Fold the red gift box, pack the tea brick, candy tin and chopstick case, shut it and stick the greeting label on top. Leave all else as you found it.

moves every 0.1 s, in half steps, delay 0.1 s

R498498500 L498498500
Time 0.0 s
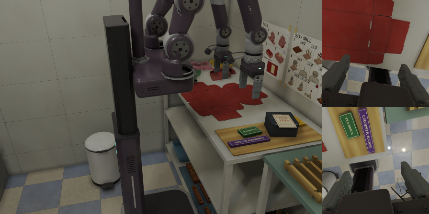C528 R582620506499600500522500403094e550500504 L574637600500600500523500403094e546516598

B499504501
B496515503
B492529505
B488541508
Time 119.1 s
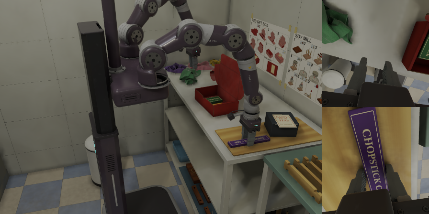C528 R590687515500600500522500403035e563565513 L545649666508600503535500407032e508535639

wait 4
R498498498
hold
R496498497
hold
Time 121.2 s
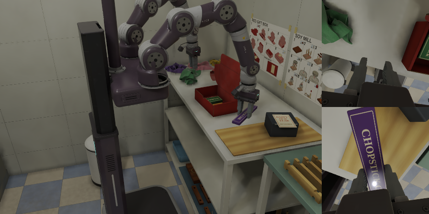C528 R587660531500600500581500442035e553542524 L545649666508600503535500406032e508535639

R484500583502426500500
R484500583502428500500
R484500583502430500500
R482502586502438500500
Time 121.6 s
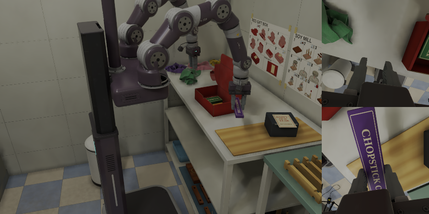C528 R584660549500600499600500493035e550543535 L545649666508600503535500406032e508535639

R477504590502450500500
R472508595502472498500
R468512600
R467512602502498500500
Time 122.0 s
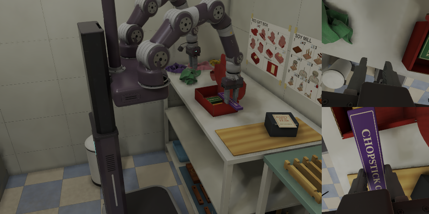C528 R579662569500600499596500530035e546546547 L545649666508600503535500407032e508535639

R468510597502500500500
R479506560
hold
R498498500
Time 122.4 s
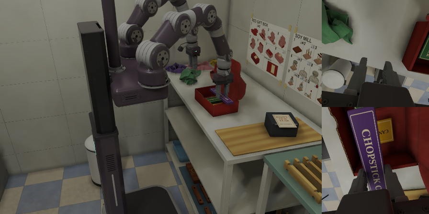C528 R573664588500600499595500530035e541552558 L545649666508600503535500406032e508535639

R501498496
R499498504
R493500535
R486502571
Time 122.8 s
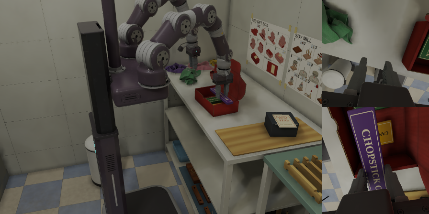C528 R573664588500600500595500530035e541552559 L545649666508600503535500406032e508535639

R482502586
R482506584
R487528565
R492552545
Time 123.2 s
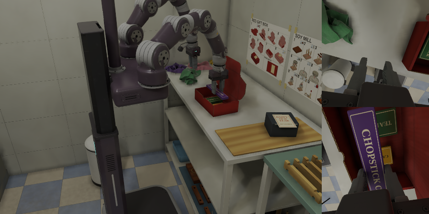C528 R570665605500600499595500530035e537560567 L545649666508600503535500407032e508535639

R495572522
R497578506
R498558498
R498530498
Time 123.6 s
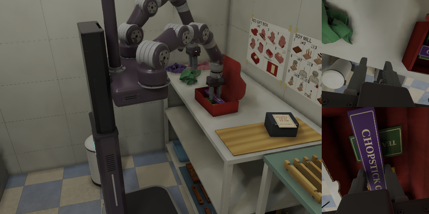C528 R569680612499600499595501530035e537576571 L545649666508600503535500406032e508535639

R498510498
R499502496500500500515
hold
hold
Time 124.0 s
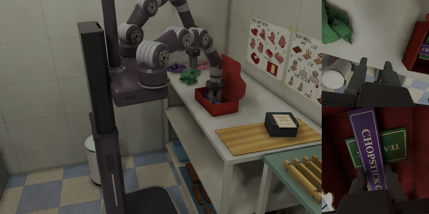C528 R569684612500600500595500530035e537579571 L545649666508600503535500407032e508535639

hold
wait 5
R501498496
hold
hold
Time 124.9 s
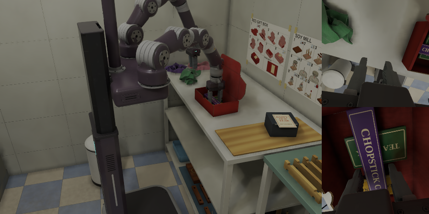C528 R569684611500600500595500530050e537579571 L545649666508600503535500406032e508535639

hold
R496456497
R495416495
R495400489503500496500
R497402481505498495503 L501500492499498496468
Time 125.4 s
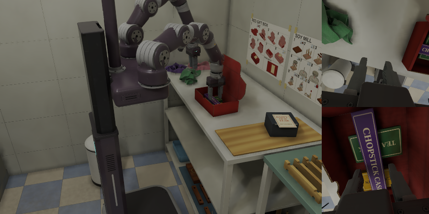C528 R569675611500600500595500530050e537571571 L545649666508600503535500406032e508535639

R497406477507498495500 L519510468490492482500
R500412474507500493503 L536518446484484468500
R500412472509500491500 L561514466481480461500
R500408470509498491500 L585500502482480459500
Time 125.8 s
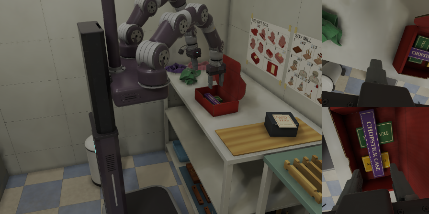C528 R569656607505600506595493530054e534550565 L549651660520598497540489409000e508536639

R506404471509498491500 L567494513488488470500
R514406472507498491500 L529494508
R524408473507498491500 L506496501499500496500
R536410477509500491500
